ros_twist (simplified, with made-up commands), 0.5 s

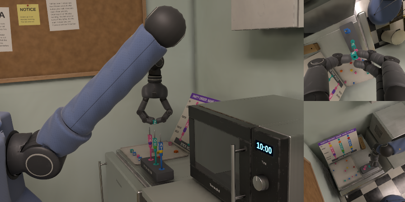R 459 -594 226, 2 6 -100, 7 100 6, 7, tips 0 -17 158, 15 15 161, -15 9 159. Base. Camera -1040 -617 597, 98 2 -18, 1 -100 -5

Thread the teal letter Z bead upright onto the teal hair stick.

twist: {linear: {x: -0.001, y: 0.001, z: -0.006}, angular: {x: 0.00, y: 0.00, z: 0.00}}
gripper: {position: 0.000}
thumb: {thumb_x: 0.000, thumb_y: 0.000, thumb_z: 0.000}
index: {index_x: 0.000, index_y: 0.000, index_z: 0.000}
middle: {middle_x: 0.000, middle_y: 0.000, middle_z: 0.000}
cmd_vel: {linear: {x: 0.000, y: 0.000}, angular: {z: 0.000}}
